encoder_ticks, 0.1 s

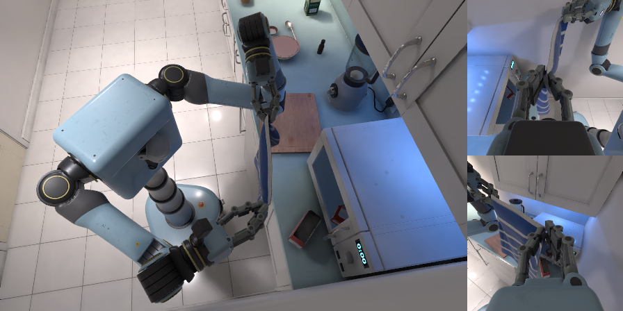R joints 70 -3 97 -113 90 -23, 537 -5 587, 33 94 -7, 94 -31 17, 2. L joints 78 28 120 80 -113 18, 426 194 577, 65 -64 -41, -71 -70 -5, 2. Torso joints 510. Camera 592 -163 1147, -28 36 -89, 81 59 -2
2839,2009,3155,763,3071,1783,2,2936,2369,3419,2955,761,2258,2,510

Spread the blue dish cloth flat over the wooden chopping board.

2832,2009,3155,763,3070,1780,1,2925,2370,3421,2954,766,2256,0,532
